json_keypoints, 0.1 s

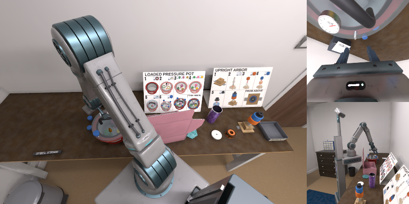R 571 -17 173, 50 -1 -86, -7 100 -6, 56. Base. Head -47 50. Camera -8 94 820, 43 -47 -77, -73 -68 1
{"arm": {"points": [511.0, -15.6, 276.7, 574.0, -55.0, 175.1, 568.7, 20.3, 170.8]}, "base": [0.0, 0.0, 0.000], "head": [-0.819, 0.873]}

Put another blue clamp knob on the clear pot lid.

{"arm": {"points": [556.0, 30.2, 244.8, 593.0, -5.5, 130.0, 578.1, 68.6, 127.1]}}
